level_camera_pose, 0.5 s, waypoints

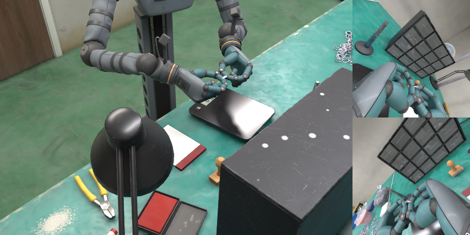R 115 644 872, 92 18 35, 32 19 -93, 0, tips 18 42 108, 19 50 109, 7 45 62, -10 43 56, -22 42 51. L 117 642 871, -57 10 -82, -82 -18 55, 0, tips 18 -39 108, 21 -50 109, 7 -44 64, -10 -42 57, -21 -41 52. Camera 1581, -2 66 75, 100 3 0
R529661468592518535532519407000t500500500i500500500m500500500r500500500l500500500 L529661468443510418418482555000t500500500i500500500m500500500r500500500l500500500

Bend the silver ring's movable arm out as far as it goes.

R528661467593524527524515404000t503519487i504483485m500500501 L530661468451511414414483547000t500495496i500504496m500501505r500501503l500501504
